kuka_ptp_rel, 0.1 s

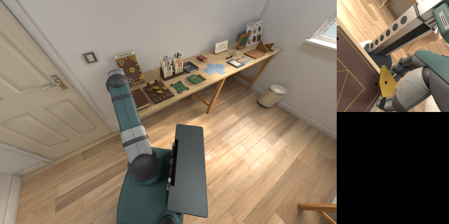R joints 59 58 65 89 163, 335 -461 82, 19 2 -98, -70 70 -12, 46, tips 16 16 124, 24 78 125, 6 77 125. Torso joints 679. Base. Head -82 52. Camera -50 99 774, 9 -61 -79, -99 -14 0

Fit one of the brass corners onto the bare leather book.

PTP_REL {A1 0.01, A2 0.20, A3 0.17, A4 -0.44, A5 -0.19}
GRIP(31.8)
